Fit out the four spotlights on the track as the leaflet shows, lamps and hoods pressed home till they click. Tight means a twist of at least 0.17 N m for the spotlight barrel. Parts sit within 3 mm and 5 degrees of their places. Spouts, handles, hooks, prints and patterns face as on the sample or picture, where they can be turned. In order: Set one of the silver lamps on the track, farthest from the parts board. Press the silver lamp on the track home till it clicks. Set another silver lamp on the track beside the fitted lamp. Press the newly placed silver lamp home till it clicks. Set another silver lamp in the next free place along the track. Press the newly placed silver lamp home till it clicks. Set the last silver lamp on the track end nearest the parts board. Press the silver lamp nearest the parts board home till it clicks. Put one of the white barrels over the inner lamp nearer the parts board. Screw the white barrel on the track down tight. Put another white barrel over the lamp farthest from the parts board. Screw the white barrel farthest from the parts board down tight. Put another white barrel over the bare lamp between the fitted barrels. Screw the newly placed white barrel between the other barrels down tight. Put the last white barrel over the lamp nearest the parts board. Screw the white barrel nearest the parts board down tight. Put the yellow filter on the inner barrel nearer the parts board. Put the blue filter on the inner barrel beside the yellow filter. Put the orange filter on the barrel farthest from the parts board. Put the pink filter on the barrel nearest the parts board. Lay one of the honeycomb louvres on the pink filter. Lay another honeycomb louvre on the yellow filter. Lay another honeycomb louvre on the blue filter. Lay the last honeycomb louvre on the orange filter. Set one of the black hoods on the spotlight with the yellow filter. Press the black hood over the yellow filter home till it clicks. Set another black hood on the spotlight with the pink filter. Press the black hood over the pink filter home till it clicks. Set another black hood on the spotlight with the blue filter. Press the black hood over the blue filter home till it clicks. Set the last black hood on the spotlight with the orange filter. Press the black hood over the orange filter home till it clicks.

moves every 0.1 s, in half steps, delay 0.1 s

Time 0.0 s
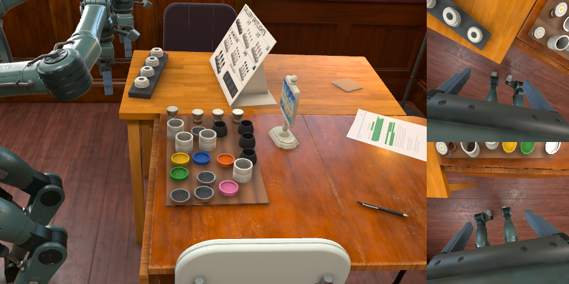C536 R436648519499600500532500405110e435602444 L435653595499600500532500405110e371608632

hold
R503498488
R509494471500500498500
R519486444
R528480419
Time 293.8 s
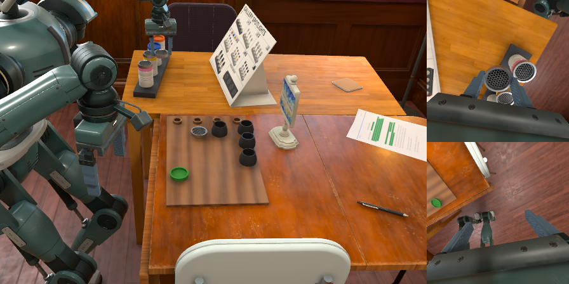C536 R461635407500600500480500402110e399608375 L459674638500600499401500485053e385612637

L464506608502514500500
L466508604502512500500
L467508594502510502500
L475508573502510502500
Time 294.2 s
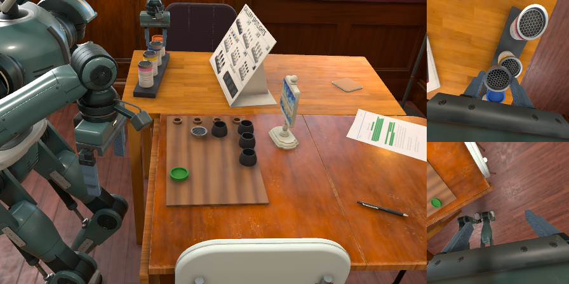C536 R461635407500600500481500402110e399608375 L452675660500600499400500494053e382611636

L485506550e502510502
L492502525500504500500
hold
hold
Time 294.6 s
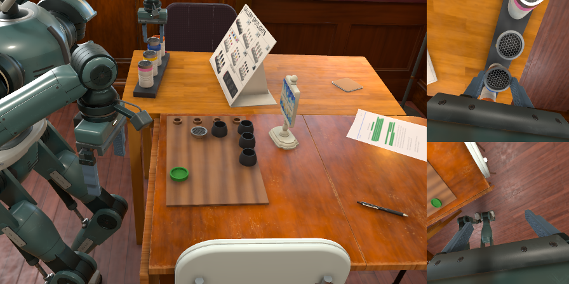C536 R461635408500600500481500402110e399608375 L449676666500600499400500497053e382612636

hold
L501502512502500500500
L500506526
L499508532
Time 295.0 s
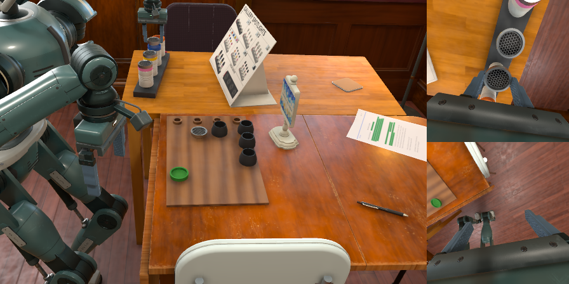C536 R461635407500600500481500402110e399608375 L449676669500600500400500497053e383612637

L499508530
L498510522502500500500
L499512514
L501514506
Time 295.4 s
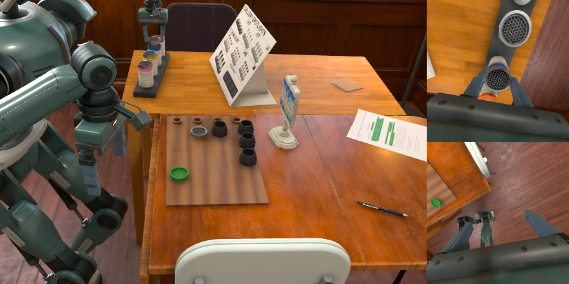C536 R461635407500600500480500402110e399608375 L449678674500600501400500497053e385613637

L500516502
L500516500
L500514500
L500512500
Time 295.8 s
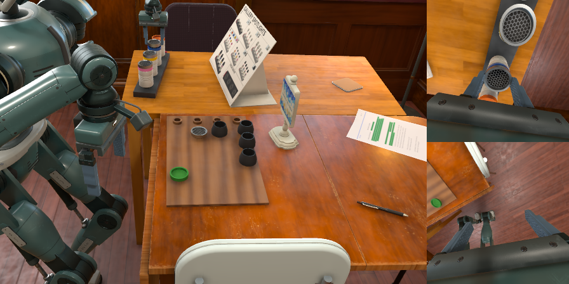C536 R461635407500600500480500402110e399608375 L449682674500600501400500497053e385613637

L500512500
L500508500
hold
hold
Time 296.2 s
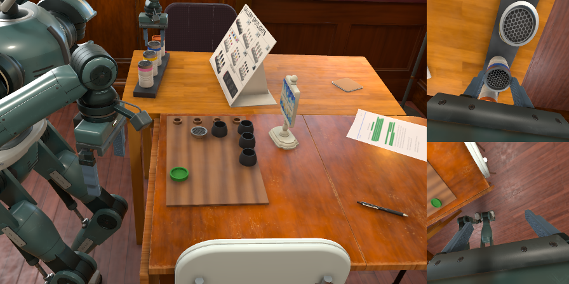C536 R461635407500600500481500402110e399608375 L449683674500600501400500497053e386614637

L500502500500500500513
L500498500
L502482498
L505464489500498500500
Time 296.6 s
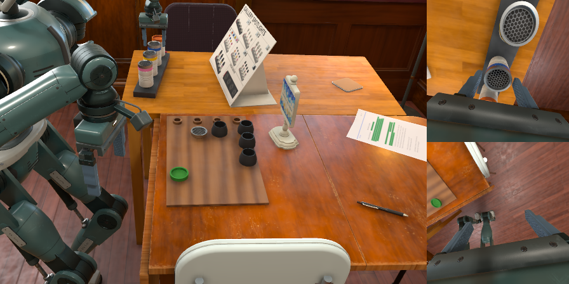C536 R461635408500600500481500402110e399608375 L449682674500600500400500497066e385613637

L514460462500494500500
L528464433500488500500
L539480408500482500500
L544494395498478500500
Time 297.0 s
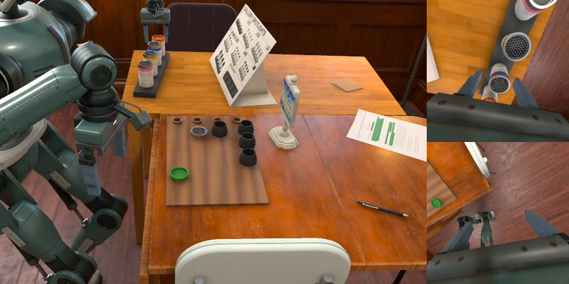C536 R461635407500600500480500402110e399608375 L454675662500600501401500489066e384611637

L548502391498478500500e516506504
L548504393498478498500
L546508393498476498500
L546512391498476500500
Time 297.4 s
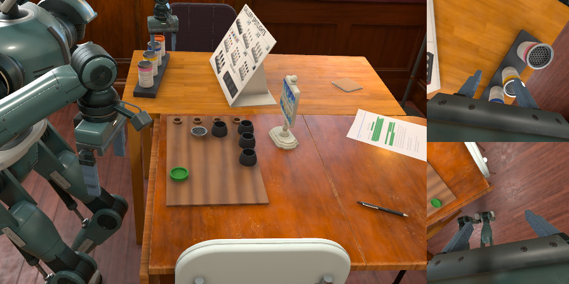C536 R461635407500600500481500402110e399608375 L464676639500600501404500473066e390612638

L546516391500476500500
L546520393500478500500
L544524393498478498500
L544526395498476498500
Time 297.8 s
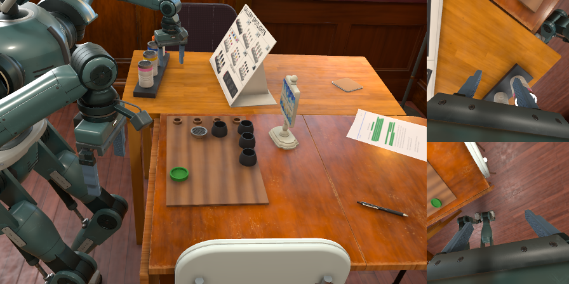C536 R461635407500600500481500402110e399608375 L474679617500600501409501458066e403615639

L544528395498476500500
L544526395498476500500
L544526395498478500500
L544526395500478500500
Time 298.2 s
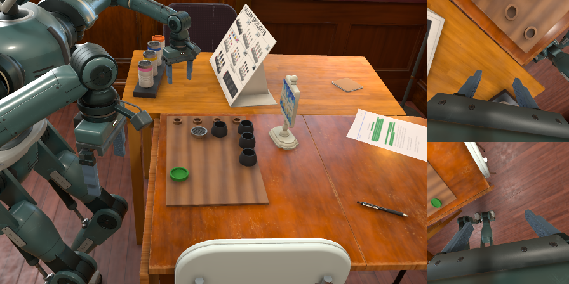C536 R461635407500600500481500402110e399608375 L483685595500600501418500443066e422621637

L544528393500476500500
L544526395498476498500e594528457
L544526395498476498500
L544524397500478498500
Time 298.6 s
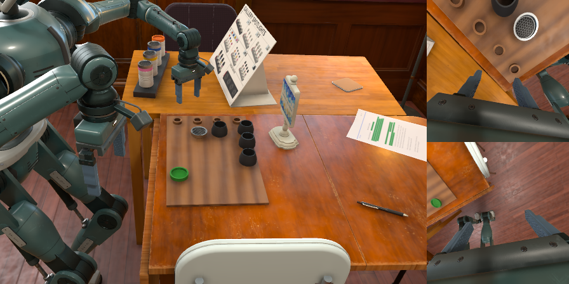C536 R461635407500600500481500402110e399608375 L492691573500600500428501430066e442628628

L542528397500478500500
L539524406498480500500
L529518427498484500500
L520512452500490498500
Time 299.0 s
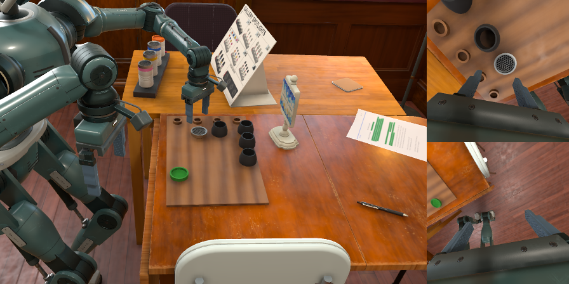C536 R461635407500600500480500402110e399608375 L500696554500600500439500421066e457634614

L512506475500494498500
hold
hold
hold
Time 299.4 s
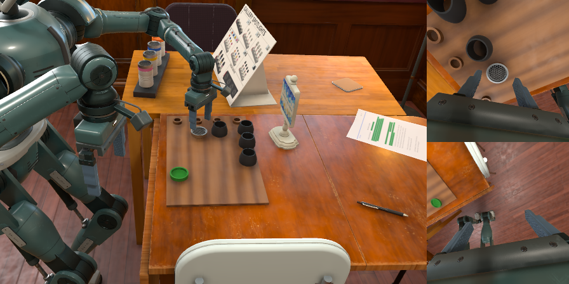C536 R461635407500600500481500402110e399608375 L502696551500600501441501419066e460635612

hold
hold
L498500502
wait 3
L498510502
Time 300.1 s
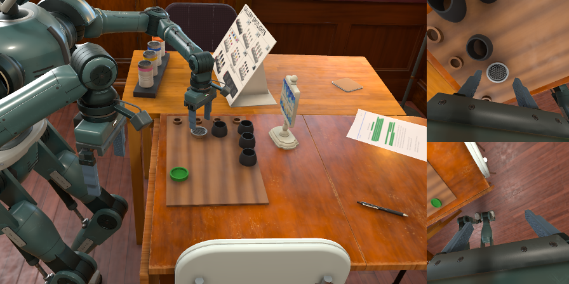C536 R461635407500600500481500402110e399608375 L501696551500600500441501419066e459635612

L496522504500500502500
L496536504
L498542500
L498538500
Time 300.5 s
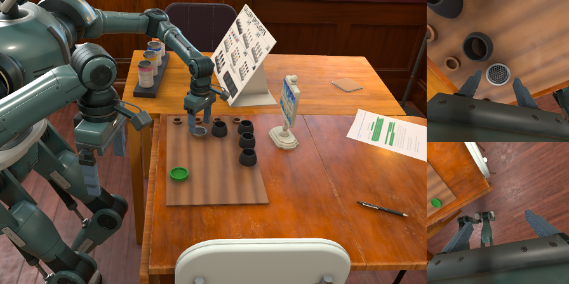C536 R461635407500600500481500402110e399608375 L501703552499600501441500419066e459637612

L500528500
L500516500
hold
hold
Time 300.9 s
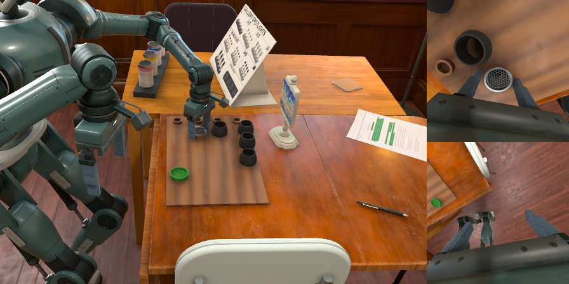C536 R461635407500600500480500402110e399608375 L501707552500600501441500419066e459639611

hold
L500500500500500500493
hold
L500500500500500500493
L500500500500500500493
